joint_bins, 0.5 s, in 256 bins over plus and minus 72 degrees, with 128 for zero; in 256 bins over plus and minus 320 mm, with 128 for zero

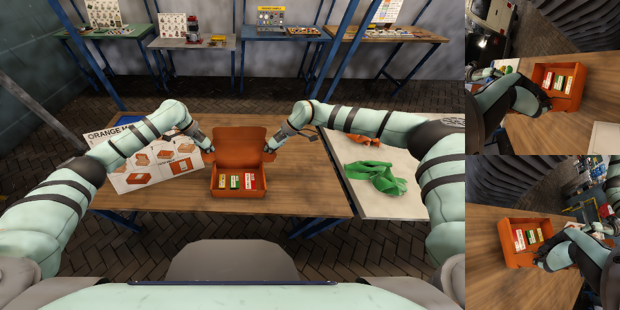R joints 73 54 -83 83 -79 66 70, 493 -163 999, 26 -1 -97, -46 88 -13, 0, tips 13 32 104, 17 41 104, 4 46 104. L joints 53 37 -46 81 115 -92 -54, 495 110 999, 27 0 -96, 47 87 13, 0, tips 13 -31 104, 17 -41 103, 3 -46 103. Torso joints 372. Base. Head 0 50. Camera 82 0 1497, 62 0 -79, 0 -100 0

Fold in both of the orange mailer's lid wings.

123 133 130 146 119 96 185 0 128 128 128 128 128 128 128 129 129 120 129 129 146 101 153 162 0 128 128 128 128 129 128 128 128 128 128 128 128 128 128 128
